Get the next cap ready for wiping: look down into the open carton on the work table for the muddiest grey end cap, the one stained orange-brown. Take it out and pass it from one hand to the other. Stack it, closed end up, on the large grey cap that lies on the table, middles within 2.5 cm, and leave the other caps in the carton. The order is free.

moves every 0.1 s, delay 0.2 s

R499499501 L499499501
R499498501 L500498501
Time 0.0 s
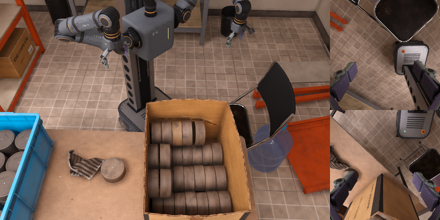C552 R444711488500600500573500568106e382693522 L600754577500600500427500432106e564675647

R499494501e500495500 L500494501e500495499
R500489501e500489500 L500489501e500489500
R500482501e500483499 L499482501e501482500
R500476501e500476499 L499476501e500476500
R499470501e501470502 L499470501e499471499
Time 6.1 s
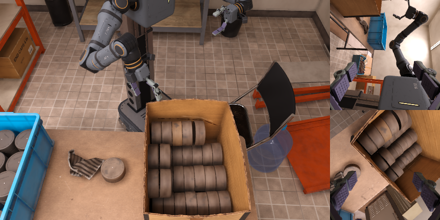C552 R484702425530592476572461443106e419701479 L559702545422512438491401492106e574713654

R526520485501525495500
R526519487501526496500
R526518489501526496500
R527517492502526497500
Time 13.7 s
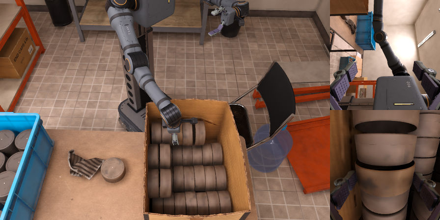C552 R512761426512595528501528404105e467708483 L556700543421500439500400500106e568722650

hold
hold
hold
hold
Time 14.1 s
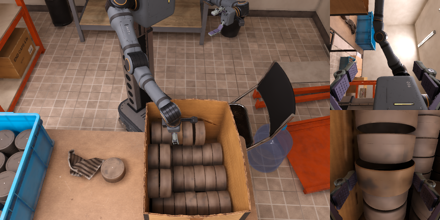C552 R512760426513595528502528404105e467707482 L556700543421500439500400500106e568722650

hold
hold
hold
R499498502
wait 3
R499495501499500500500
R499491499498500500500
R498484497495500500500
R498476494492500500500
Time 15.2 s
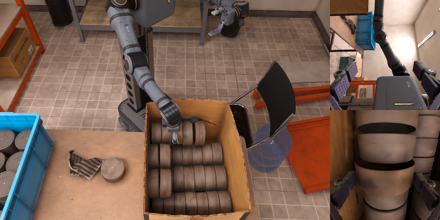C552 R512759426513595528502528404105e466708482 L556700543421500439500400500106e568722650

R498466491488500500500
R498457488485501500500
R498450487482501500500
R498445487480501500500
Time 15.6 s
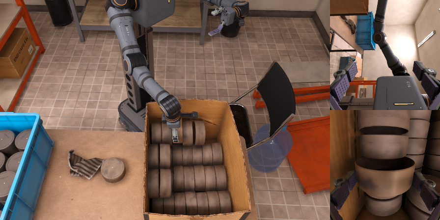C552 R511752423513597518502518402105e465710483 L556700543421500439500400500106e568722650

R497445490478501500500
R497447493477500499500
R497452497477500499500
R498455499476500500500
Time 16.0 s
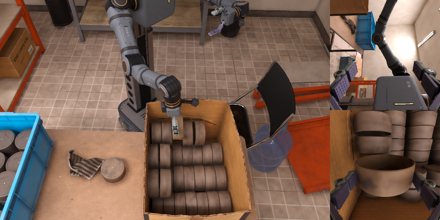C552 R511735419513599496500496400105e463712484 L556700543421500439500400500106e568722650

R498459502477501500500
R500461503477500500500
R502465507479497498500
R505469510482493497500
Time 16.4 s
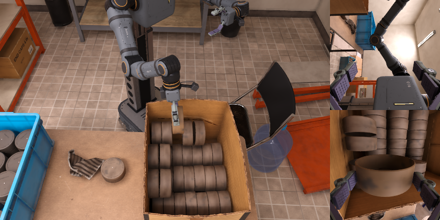C552 R510721419514594470500470405104e462715486 L555700543421500439500400500106e568722650

R509475515486489496500
R513480519489484495500
R517485523492481494500
R519488526494478494500
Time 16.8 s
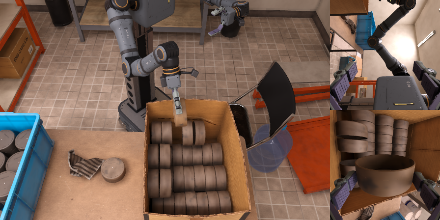C552 R513711422520586453506451413104e461720489 L556700543421500439500400500106e568722650

R519490529495477494500
R519491531495476494500
R519493532495476494500
R519494534495476494500
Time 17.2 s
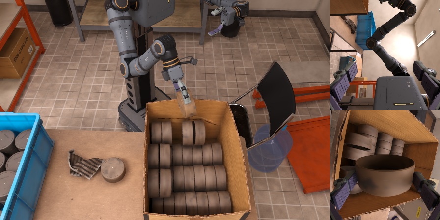C552 R519708430536581453522444420104e459723491 L556700543421500439500400500106e568722650

R519495535496476495500
R519496536496476495500
R518497536496476495500
R517499536496475495500
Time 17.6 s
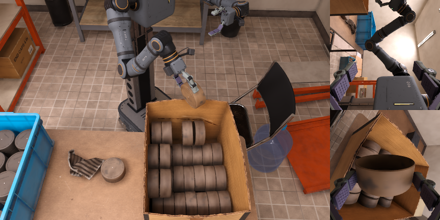C552 R525706440552576460538438432104e455726493 L556700543421500439500400500106e568722650

R517500537496475495500
R516501537496475495500
R516501538497476494500
R515502538497476494500
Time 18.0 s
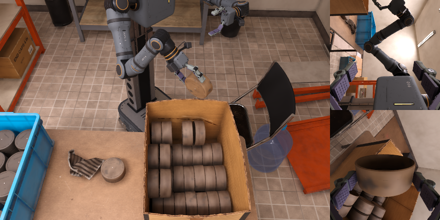C552 R531706452565571472551432447104e453729495 L556700543421500439500400500106e568722650

R514502538498476494500
R513502538498475493500
R512502539498475493500
R511502539498476492500
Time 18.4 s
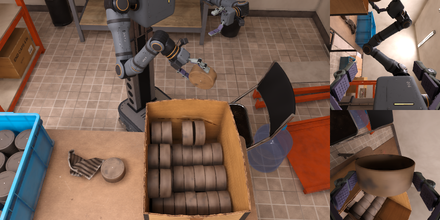C552 R536706464574566488559427465104e451732499 L556700543421500439500400500106e568722649

R509501540499476492500
R507501540499477491500
R505499540500477491500
R503498541500477491500
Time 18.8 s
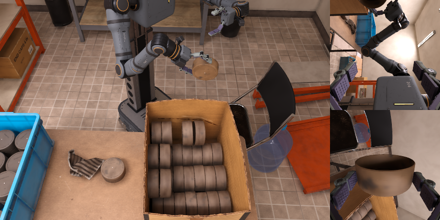C552 R540707476580559507560422482104e450734502 L556700543421500439500400500106e568723649

R500496541500476490500
R497495541501476490500
R494493541501477489500
R492491541501477489500
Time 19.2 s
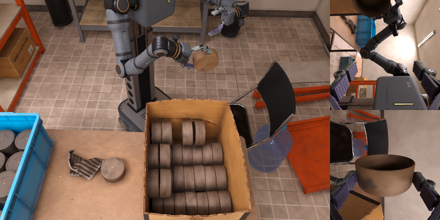C552 R541707489581551527554416498104e450737506 L556700543421500439500400500106e568723649

R489490541501478489500
R486489541501478489500
R484488540502478488500
R481487538502478488500
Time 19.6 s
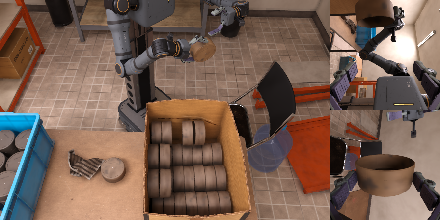C552 R539705502578541547542410509104e449738509 L556700543421500439500400500106e568723649

R481487535502479488500
R482488530501482490500
R485491523501486492500
R488493516501490494500
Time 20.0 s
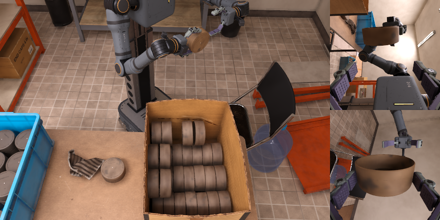C552 R534701514569531565527405516104e448740511 L556700543421500439500400500106e568723649

R492496509
hold
hold
R499499501
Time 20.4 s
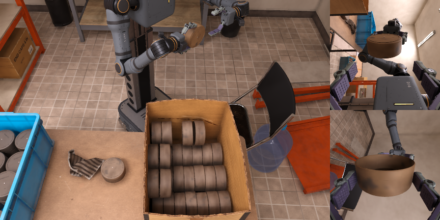C552 R530699519564526572520404518104e448741513 L556700543421500439500400500106e568723649

R499499501
hold
L497499499
L494499497
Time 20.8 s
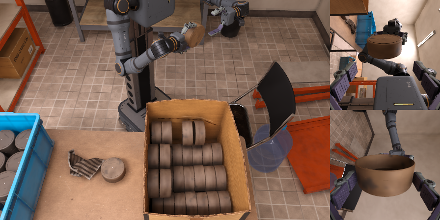C552 R530699519564526573519403517104e448741513 L556700543421500439500400500106e568723649

L488499492
L481499486
L474499479
L469500473
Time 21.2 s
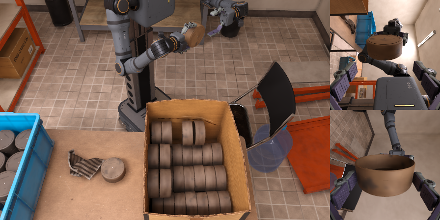C552 R530699519564526573519403518104e448741513 L554700542421500439500400500106e567725648

L467499472
L469499473
L474499477
L479499483
